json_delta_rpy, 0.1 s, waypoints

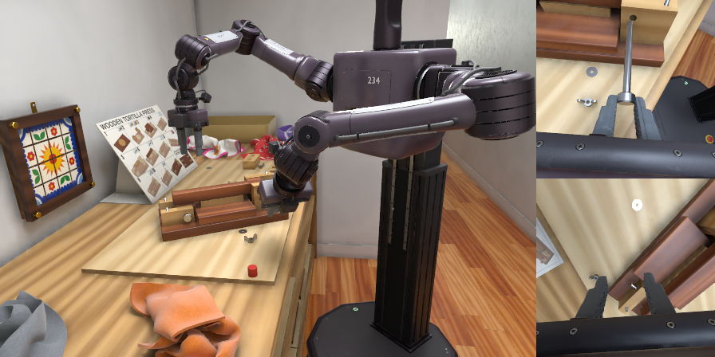R 496 -334 1008, 0 0 -100, -48 88 0, 44. L 439 6 915, -20 -63 -75, -96 29 0, 21. Base. Camera 922 683 1279, -53 -78 -32, -82 58 -4

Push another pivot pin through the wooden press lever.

{"right": {"position": {"x": -0.3, "y": 0.0, "z": 0.4}, "rotation": {"roll": 0.0, "pitch": -0.1, "yaw": 0.2}}, "left": {"position": {"x": -5.5, "y": -3.8, "z": 0.4}, "rotation": {"roll": -0.1, "pitch": 0.0, "yaw": -0.1}, "grip": 0.00}, "base": {"forward": 0.1, "left": -0.1, "turn_left": 0.0}}
